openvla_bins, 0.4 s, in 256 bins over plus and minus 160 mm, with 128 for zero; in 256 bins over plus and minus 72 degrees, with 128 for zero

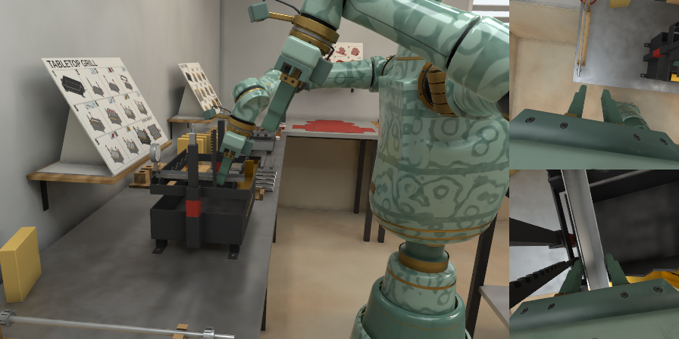R -81 18 1031, -34 90 28, 9 -26 96, 42. L 27 -72 625, -41 87 26, 19 -19 96, 28. Base. Camera 484, 3 -96 -27

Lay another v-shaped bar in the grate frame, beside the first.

160 95 119 128 128 128 96 128 128 128 128 128 128 66 128 128 128
